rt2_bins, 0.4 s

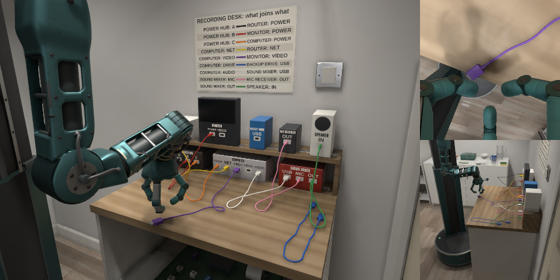R 183 213 59, 3 0 -100, 78 -63 2, 34, tips 0 -26 137, 22 13 137, -22 13 137. Base. Camera 261 -478 430, 8 96 -26, 100 -8 -2

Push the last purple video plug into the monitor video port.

0 127 127 128 126 130 127 196 128 128 128 128 128 128 128 128 128 128 128 128
